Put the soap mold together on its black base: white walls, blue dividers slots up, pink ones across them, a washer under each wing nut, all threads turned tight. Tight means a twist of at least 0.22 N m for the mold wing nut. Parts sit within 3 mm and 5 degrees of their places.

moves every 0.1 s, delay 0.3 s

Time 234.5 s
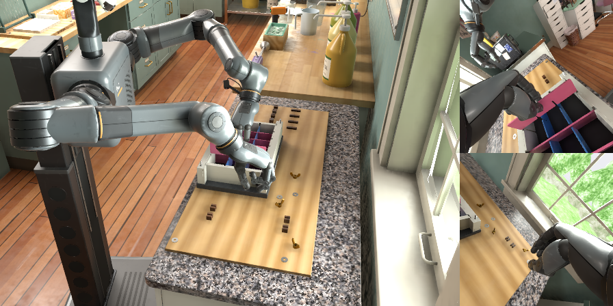C533 R523660469500600500600500509014t517532624i525562624m506562625r487540567e412605442 L514678543497600492527508596000t517461623i524448625m506448624r486457556e483617645

L500504500
L500504500
L500503499
L499501498
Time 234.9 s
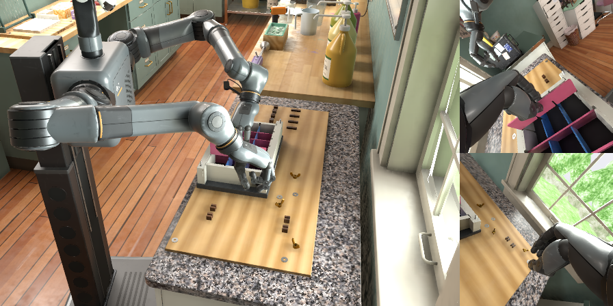C533 R523660469500600500600500509014t517532624i525562624m506562625r487540567e412605442 L514679543497600492527508596000t517461623i524448625m506448624r486457556e483617645

hold
L500500502
L501501505
L501501503
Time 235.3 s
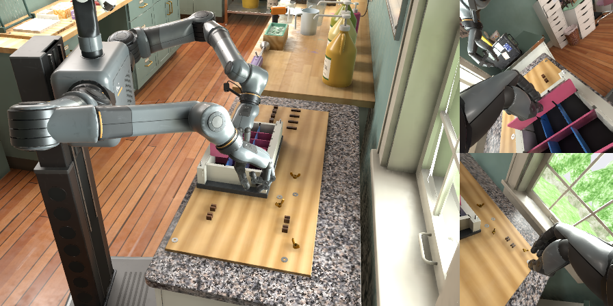C533 R523660469500600500600500509014t517532624i525562624m506562625r487540567e412605442 L514680543497600492527508596000t517461623i524448625m506448624r486457556e483618645

L500502500
L500503498
L500504499
L500505500t505468484i498520490m500514492
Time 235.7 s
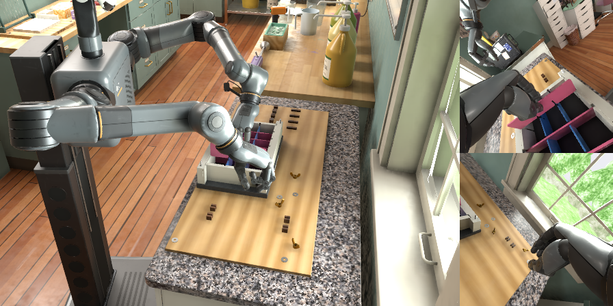C533 R523660469500600500600500509014t517532624i525562624m506562625r487540567e412605442 L514680543497600492527508596000t517461623i524448625m506448624r486457556e483618646

L500505500
L501504500
hold
hold
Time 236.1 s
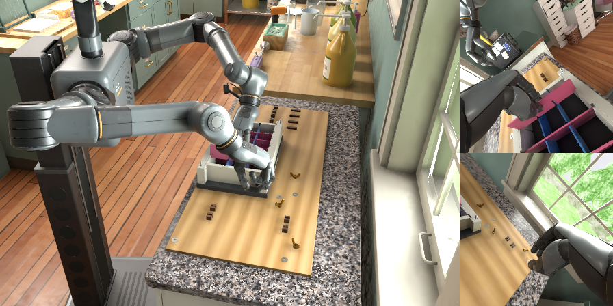C533 R523660469500600500600500509014t517532624i525562624m506562625r487540567e412605442 L514682543497600492527508596000t517461623i524448625m506448624r486457556e483619645

hold
L499505500
L499512500e501501498
L499517500
L500517500
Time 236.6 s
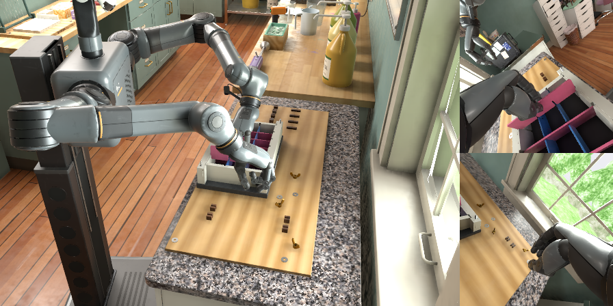C533 R523660469500600500600500509014t517532624i525562624m506562625r487540567e412605442 L514683543497600492527508596000t517461623i524448625m506448624r486457556e483620645

L499518500
L499515500
L499511500
L500508500
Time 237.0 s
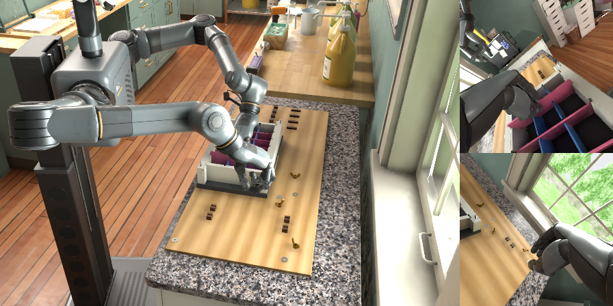C533 R523660469500600500600500509014t517532624i525562624m506562625r487540567e412605442 L514689543497600492527508596000t517461623i524448625m506448624r486457556e484622644

hold
hold
hold
L500501501500500501500t504475489i499516493m500511495
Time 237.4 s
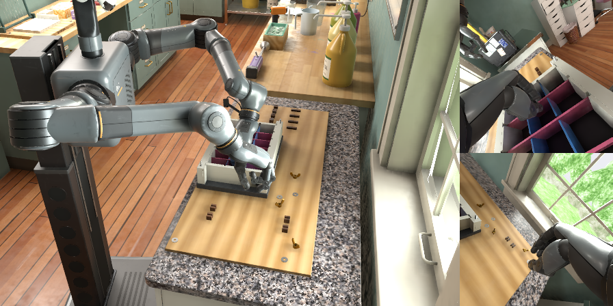C533 R523660469500600500600500509014t517532624i525562624m506562625r487540567e412605442 L514694543497600492527508596000t517461623i524448625m506448624r486457556e484624644

Lt501491497i500505498m500504498
L500500500t500501500i500499500m500499500
Lt500501500i500499500
L500499500t500501500i500498500m500498500
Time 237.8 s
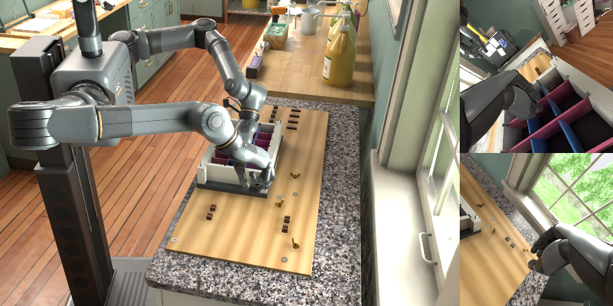C533 R523660469500600500600500509014t517532624i525562624m506562625r487540567e412605442 L514694543497600492527508596000t517461623i524448625m506448624r486457556e484625644

L500497501t500501500i500498500m500498500
L500490501t500505500i501493500m500494500r500501502
L500482500t500506500i501493500m500493500r500501505e498489502
L500473500t500504500r500501505e498485501
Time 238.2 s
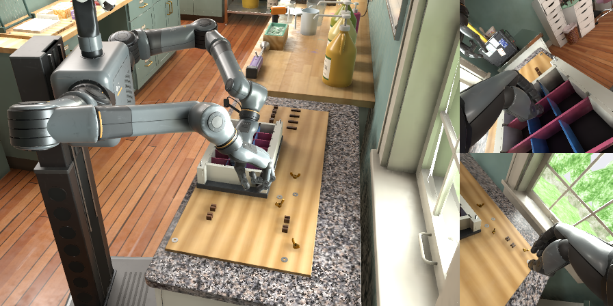C533 R523660469500600500600500509014t517532624i525562624m506562625r487540567e412605442 L514694543496600492527508596001t517464623i524446625m506446624r486457556e484625644

L500467500r500501505e497484502
L500471500r500501505
L500481500r500501504
L500490500r500501503
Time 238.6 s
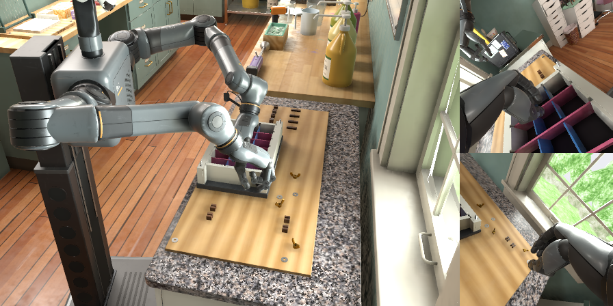C533 R523660469500600500600500509014t517532624i525562624m506562625r487540567e412605442 L514687543496600492527508596013t517469623i525439625m506439624r487458560e484621645

hold
hold
Lr500500501
hold
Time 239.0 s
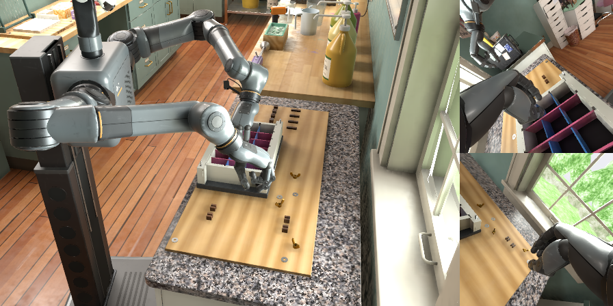C533 R523660469500600500600500509014t517532624i525562624m506562625r487540567e412605442 L514678543497600492527508596014t517469623i525438625m506439624r487459565e483617645

Lt500504501i501494501m500503498
Lt500517503i502480503m500513486
Lt500532501i503466501m500517469
Lt500537498i503465498m500512461
Lt500528496i502477496m500504471
Lm500501485
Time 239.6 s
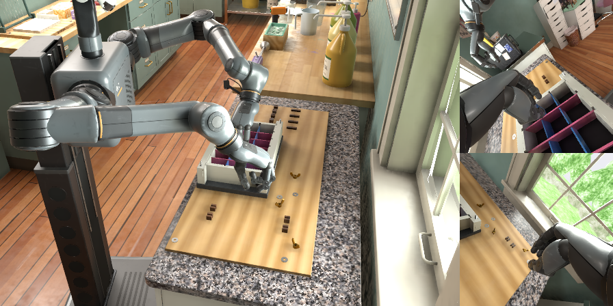C533 R523660469500600500600500509014t517532624i525562624m506562625r487540567e412605442 L514678543496600492527508596021t516474625i526430627m506444620r487460567e483617645

Lm500502494
Lm500500495
L502500499500498500500t501498501i500503501
L512500495500490500500t500492501i499508501
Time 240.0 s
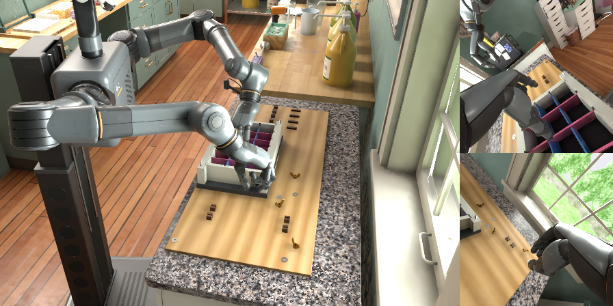C533 R523660469500600500600500509014t517532624i525562624m506562625r487540567e412605442 L514678543496600492527508596068t516511623i529396624m506456580r487460567e483617645

L524500490501481500500t500488502i499512501
L533500485502474500500t500487501i499512499e502481483
L539499482502469499500i499510494e501473476
L541499481502467499500i499511487e500471469
